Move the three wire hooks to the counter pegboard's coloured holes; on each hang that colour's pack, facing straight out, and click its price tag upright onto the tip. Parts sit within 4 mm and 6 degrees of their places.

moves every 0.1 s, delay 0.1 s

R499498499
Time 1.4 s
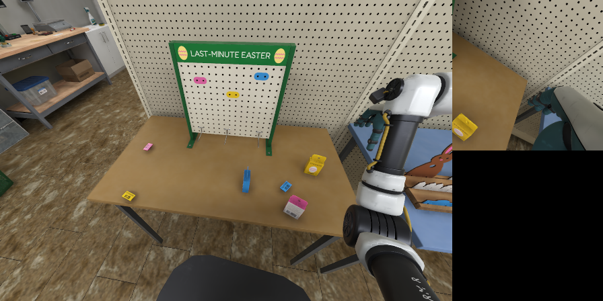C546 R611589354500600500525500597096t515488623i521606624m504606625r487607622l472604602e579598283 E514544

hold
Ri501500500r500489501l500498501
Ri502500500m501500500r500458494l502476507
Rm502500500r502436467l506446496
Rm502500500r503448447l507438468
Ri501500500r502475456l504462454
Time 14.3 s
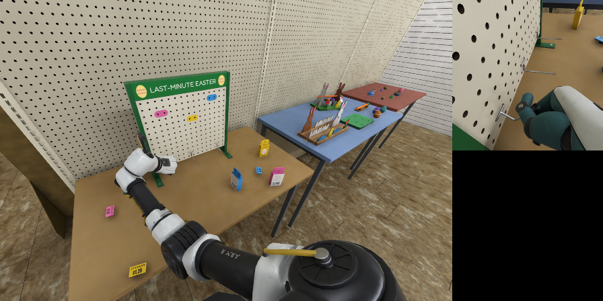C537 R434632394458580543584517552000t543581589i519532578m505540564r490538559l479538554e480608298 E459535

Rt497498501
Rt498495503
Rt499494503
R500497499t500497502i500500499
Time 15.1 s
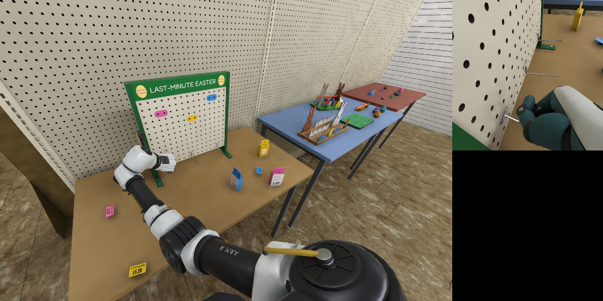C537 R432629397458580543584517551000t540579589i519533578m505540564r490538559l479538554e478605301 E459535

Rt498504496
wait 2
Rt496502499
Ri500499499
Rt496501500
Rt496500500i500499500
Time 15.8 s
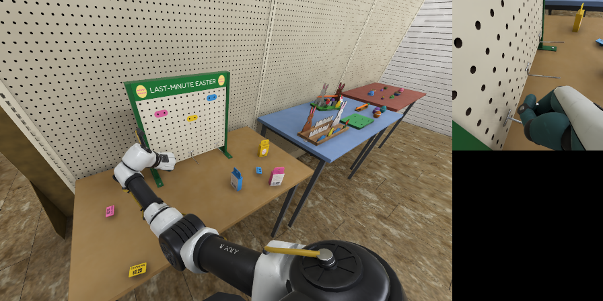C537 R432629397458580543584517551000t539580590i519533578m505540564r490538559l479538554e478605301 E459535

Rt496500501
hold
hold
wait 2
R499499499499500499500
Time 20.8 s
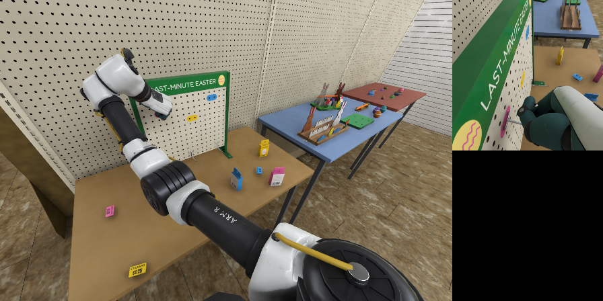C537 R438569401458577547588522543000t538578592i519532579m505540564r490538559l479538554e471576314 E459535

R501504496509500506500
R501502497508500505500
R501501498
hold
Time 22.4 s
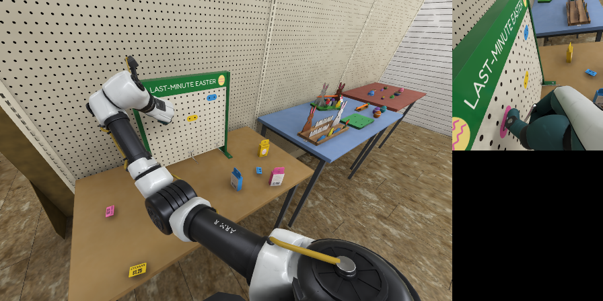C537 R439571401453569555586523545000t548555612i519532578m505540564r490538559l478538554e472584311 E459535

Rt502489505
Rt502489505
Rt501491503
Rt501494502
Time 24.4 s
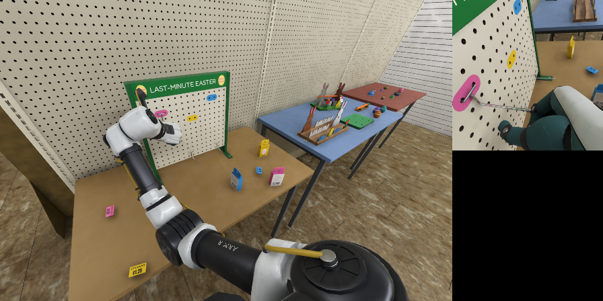C537 R445590392453572551583517553000t548541620i519532578m505540564r490538559l478538554e477603301 E459535

R505499490t499502499
Rt500501499
hold
Rt499501499
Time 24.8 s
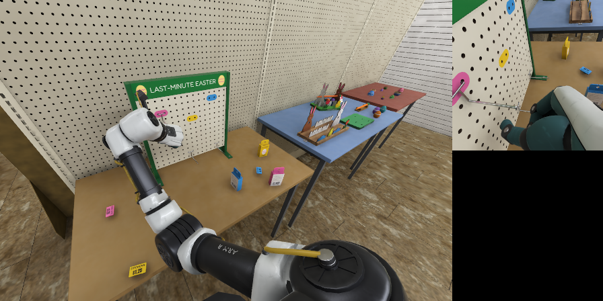C537 R446590390454573550583517552000t547543619i519532578m505540564r490538559l478538554e477604300 E459535

R501500500t499502499
R507511504
R514526508
R520540512499500499500
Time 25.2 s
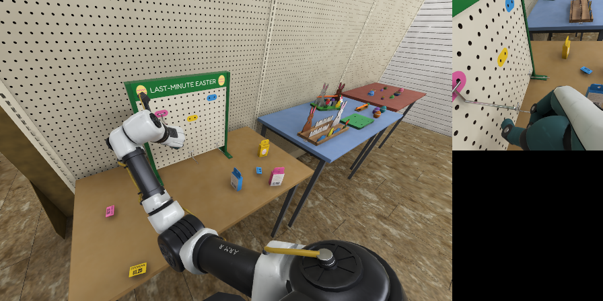C537 R449596392454573550583517552000t546544619i519532578m505540564r490538559l478538554e480607301 E459535

R521546514t500501500
R520549513
R519550511
R518552510499500499500
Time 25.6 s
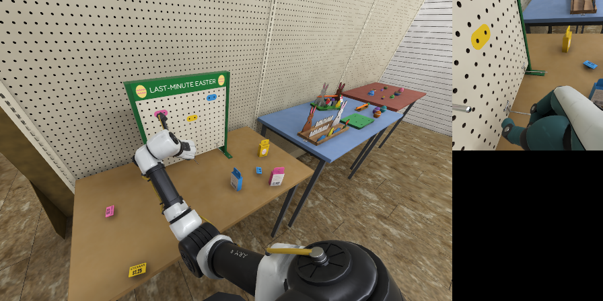C537 R457616398454574549584517552000t546545619i519532578m505540564r490538559l478538554e491617300 E459535

R517552510
R515551510
R515550509
R512544508500500500500
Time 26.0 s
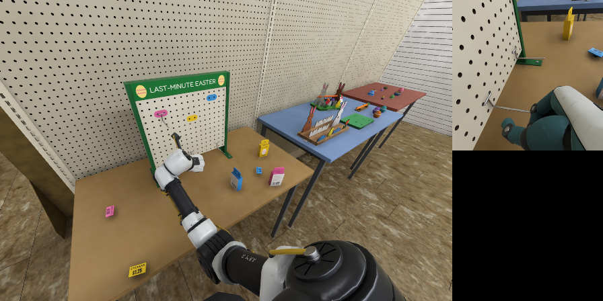C537 R463638402455575548584517552000t546545619i519532578m505540564r490538559l478538554e501623299 E459535

R509537509
R500523512
R493509516
R488498517500500500500
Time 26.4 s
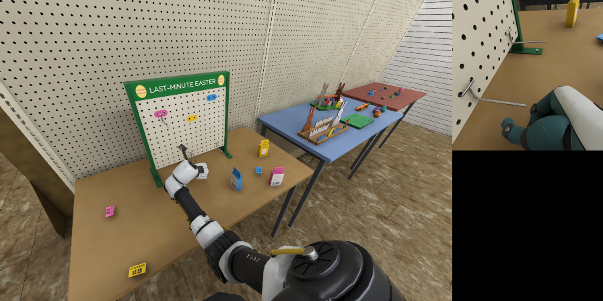C537 R464650408455575548584517552000t546545619i519532578m505540564r490538559l478538554e503622302 E459535

R490495514
R494490507
R498487501501500501500
R500483498503500502500
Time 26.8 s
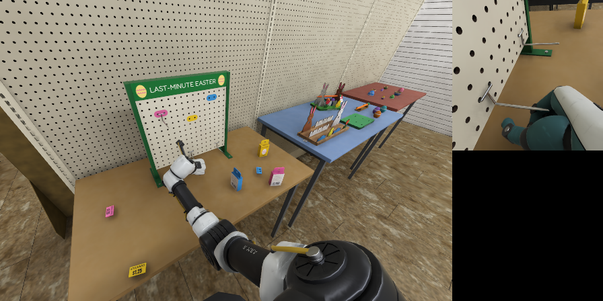C537 R462647412454575548584517552000t546545619i519532578m505540564r490538559l478538554e500619305 E459535

R501482497503500502500
R500480498503500502500
R499479500504500502500
R498479502504500502500
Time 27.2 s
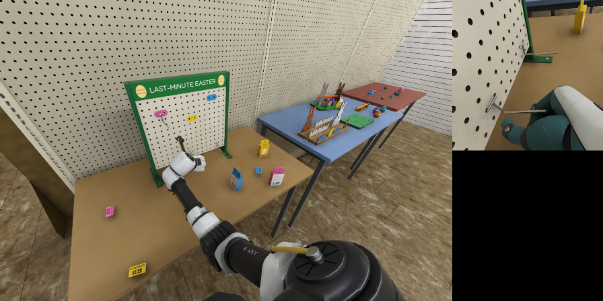C537 R461640412452571551583517553000t546545619i519532578m505540564r490538559l478538554e501620305 E459535

R497480503504500502500
R498486502
R499494500501500501500
hold
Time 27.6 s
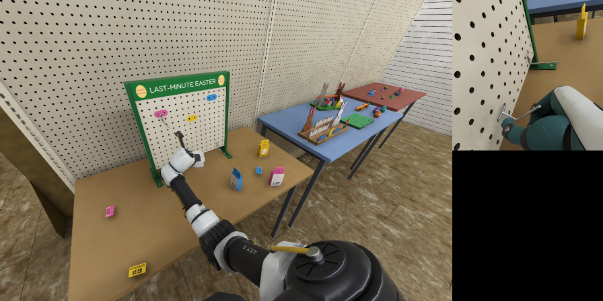C537 R461635413451568554583518554000t546545619i519532578m505540564r490538559l478538554e500619305 E459535

hold
hold
Rt503520489
Rt500529482
Rt499526483
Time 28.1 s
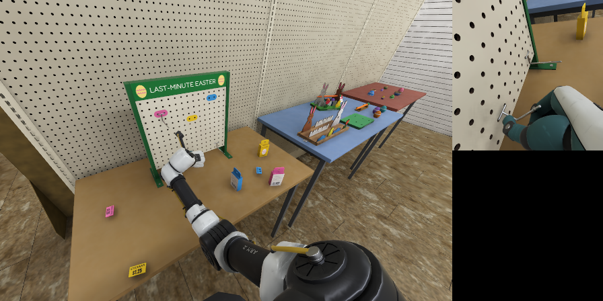C537 R461635413451568554583518554000t548561610i519532578m505540564r490538559l478538554e501619305 E459535

Rt498517486
Rt497510489
Rt497507491
Rt497505492
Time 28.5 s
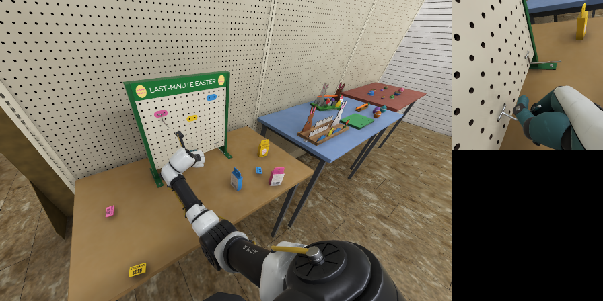C537 R461635413451568554583518554000t545579594i519532578m505540564r490538559l478538554e500619305 E459535

Rt497503493
Rt497503494
Rt497502497
Rt497499499i501501500
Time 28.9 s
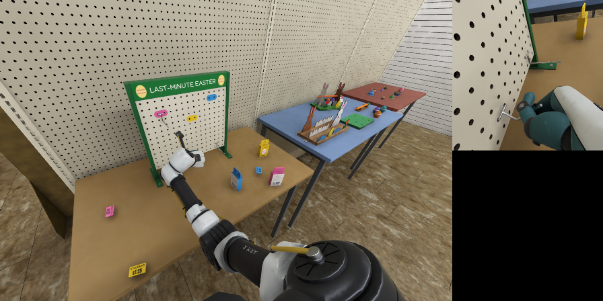C537 R461635413451568554583518554000t542582588i519532578m505540564r490538559l478538554e501619305 E459535

Rt498497502
Rt499494503
R499496499499500499500t500497502
R499493501497500497500
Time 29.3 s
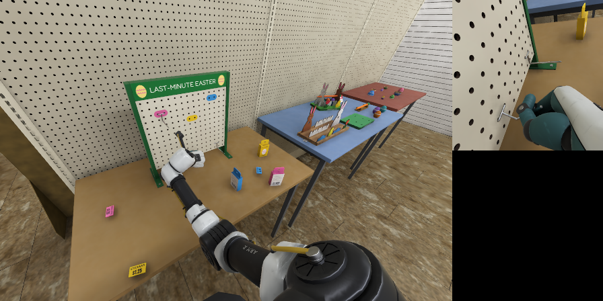C537 R461635413451569553583517553000t540578589i520533579m505540564r490538559l478538554e500619305 E459535

R498491502495500496500t499501499i499500500
R498490502494500496500t498503497
R498491502495500497500t498504496i499500499
R498492502495500497500t497505495
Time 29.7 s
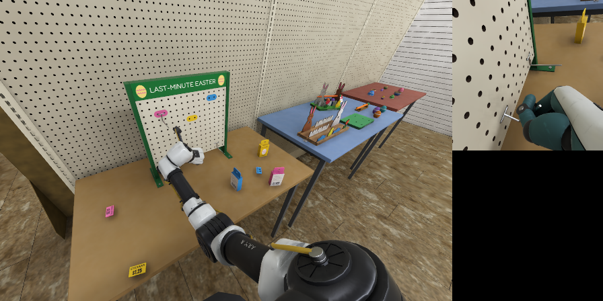C537 R460632414455575548584517552000t540580588i519533579m505540564r490538559l478538554e497614309 E459535

R497493502495500497500
R497492503496500497500t499501498i501499500
R497494502497499497500t499500499
Rt499500500
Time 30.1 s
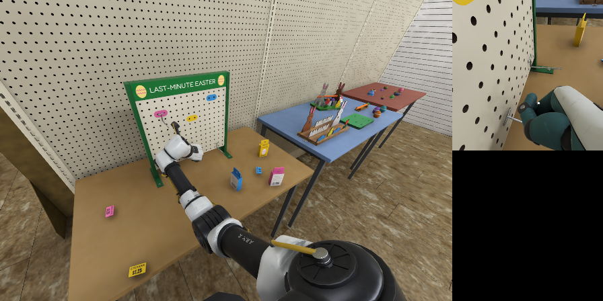C537 R459630415458579544584517551000t539580587i520532579m505540564r490538559l478538554e495610313 E459535

R499498500t499500500
hold
Rt499500500
Rt496500500
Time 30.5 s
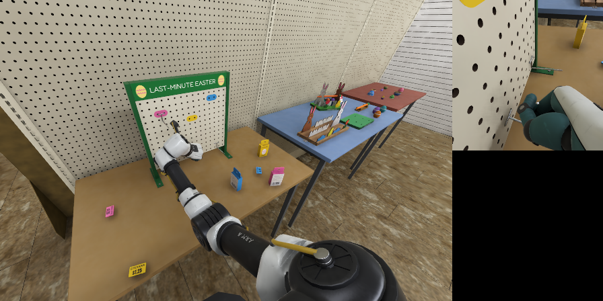C537 R459630415458580543584517551000t538579588i520532578m505540564r490538559l478538554e494609313 E459535

Ri499501499
hold
Rt496502499
Rt497502499i500501500
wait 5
R499499499499500500500
R499499499498500499500
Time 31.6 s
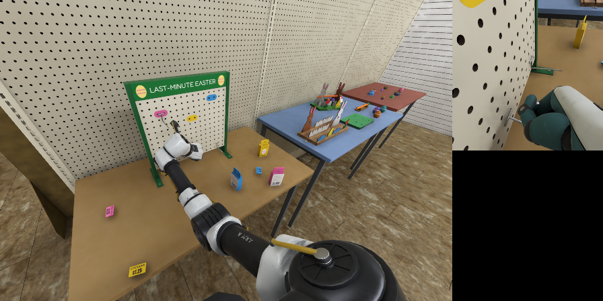C537 R459630415458580543584517551000t538580589i520533578m505540564r490538559l478538554e494609313 E459535

R498498499497500499500
R498498499496500499500
R498497500495500498500
R499497500495500496500
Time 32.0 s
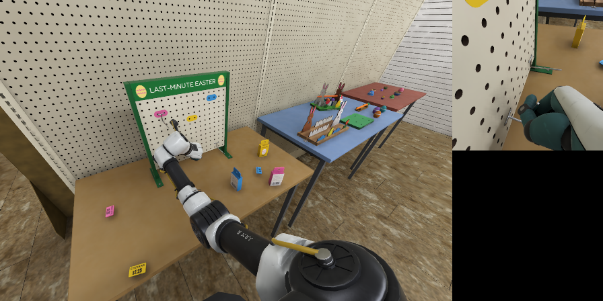C537 R459629415459582540585518550000t538580589i520533578m505540564r490538559l478538554e493606315 E459535

R500497498496500497500
R502499494
R505499491499499499500
R508498487
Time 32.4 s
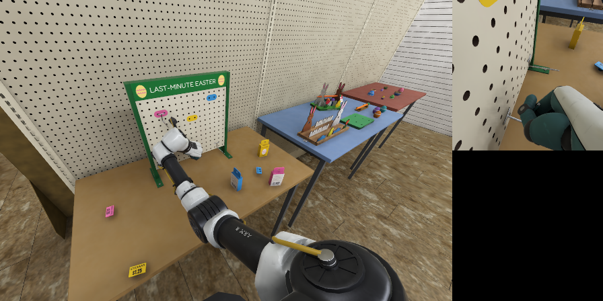C537 R460629414462585536585517549000t538580589i520533578m505540564r490538559l478538554e493606315 E459535

R512492482500500500500
R516485478500501501500
R518470479501502501500
R517456484501503501500
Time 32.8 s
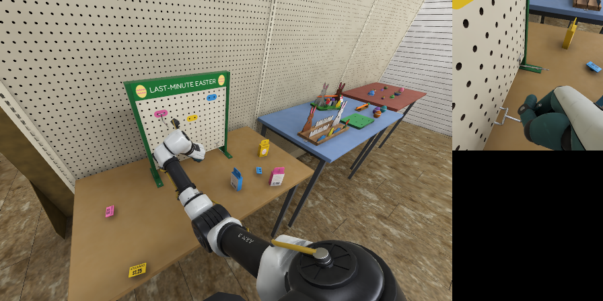C537 R465626407462585536585518549000t538580589i520533578m505540564r490538559l478538554e496612311 E459535

R515446491501504501500
R511444497501504501500
R506444504501504501500
R502445509500504501500
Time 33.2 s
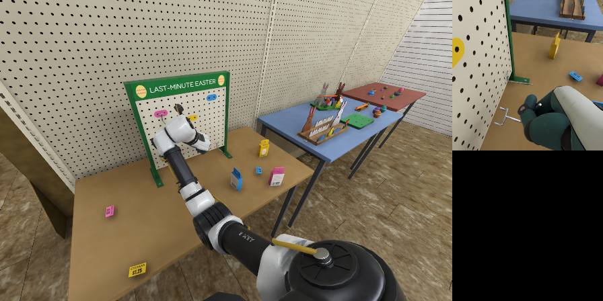C537 R471605404462584539588518545000t538580589i520533579m505540564r490538559l478538554e494606316 E459535

R499449514500504501500
R496455517501503501500
R493467518501502501500
R491477517501502501500
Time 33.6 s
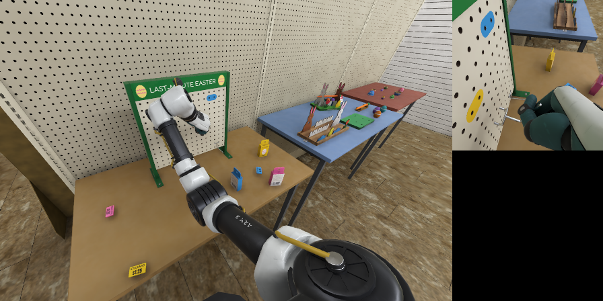C537 R470586411463583541589520541000t538580589i520533579m505540564r490538559l478538554e490590324 E459535

R493489511
R497495503
hold
hold
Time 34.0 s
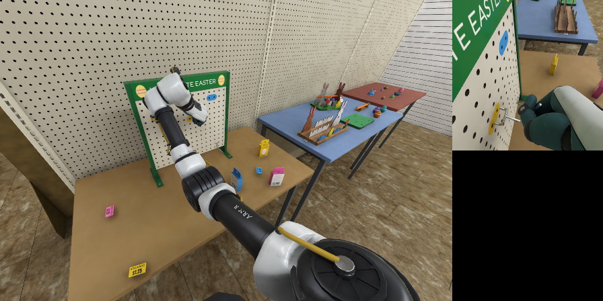C537 R468582415463583542590520539000t538580589i520533579m505540564r490538559l478538554e489586326 E459535

hold
R500497499496498498500
R499495500492497495500
R500494500490497493500
